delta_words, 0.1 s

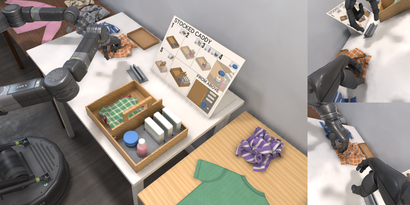R -211 853 1057, 0 100 0, 36 0 93, 47, tips 15 16 124, 24 78 125, 6 78 125, -10 40 66, -21 39 60. L -296 931 1212, 13 99 -2, -97 14 19, 12, tips 15 -33 124, 24 -60 126, 6 -60 126, -10 -40 66, -21 -39 60. Base. Camera 1805, 1 76 65, 100 -1 0

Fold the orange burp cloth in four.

R right 0 close 1t500501500i500500500m500499500r500500500l500500500 L down 2 open 1i500500500m500500500r500500500l500500500 B500500500
